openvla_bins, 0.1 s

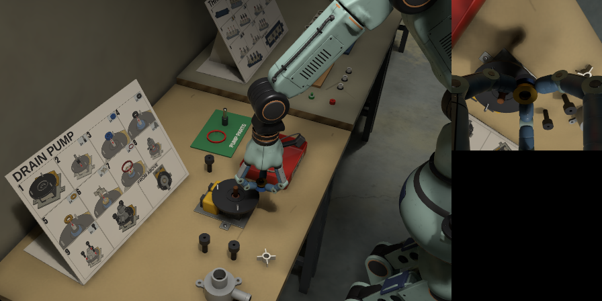R 86 85 1225, -1 75 66, -16 65 -75, 25, tips 0 -22 132, 16 10 133, -18 10 132. Base. Camera 976, 1 -76 -65

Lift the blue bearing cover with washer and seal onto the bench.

137 134 129 128 125 126 18 128 128 128 128 128 128 128 128 128 128 128 128
